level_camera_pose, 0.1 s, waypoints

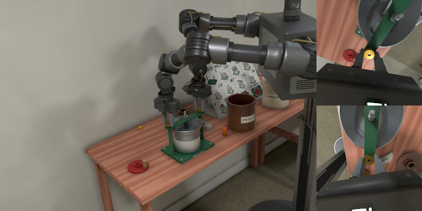R 127 720 1434, 0 100 0, -80 0 60, 28. L -29 721 1317, 0 100 0, 81 0 -59, 29. Base. Camera 1707, -5 43 90, 99 11 0
R532680608500600500420500560028 L493680579500600500581500441029 B500500500

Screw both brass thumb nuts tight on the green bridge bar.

R532680609500600499451501587037 L493680579500600500556500417037
